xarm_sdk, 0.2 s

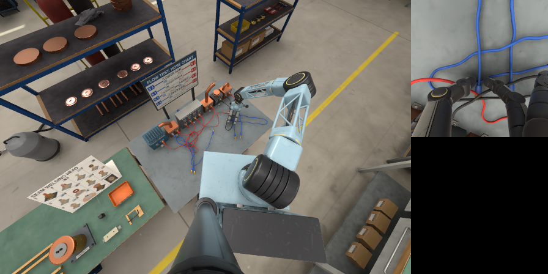R 753 0 29, 1 0 -100, -98 20 -1, 14, tips 0 -19 175, 30 123 159, 0 18 178, -30 124 157. Base. Head 5 68. Camera -3 209 1179, 38 4 -92, 10 -100 0
arm.set_servo_cartesian([752.8, 0.2, 29.4, -179.7, 0.2, -101.2])
arm.set_gripper_position(78)
arm.move_thumb(0.0, -19.2, 175.3)
arm.move_index(30.3, 122.5, 159.0)
arm.move_middle(0.0, 18.0, 178.1)
arm.move_ring(-30.3, 124.4, 157.0)
base.move(0.0, 0.0, 0.0)
head.move(5.5, 67.5)

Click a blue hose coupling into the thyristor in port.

arm.set_servo_cartesian([752.8, 1.2, 26.2, -179.7, 0.3, -101.2])
arm.set_gripper_position(77)
arm.move_thumb(0.0, -19.7, 175.5)
arm.move_index(30.3, 125.6, 156.0)
arm.move_middle(0.0, 17.6, 178.0)
arm.move_ring(-30.3, 124.5, 156.9)
base.move(0.1, 0.0, 0.0)
head.move(5.3, 67.5)
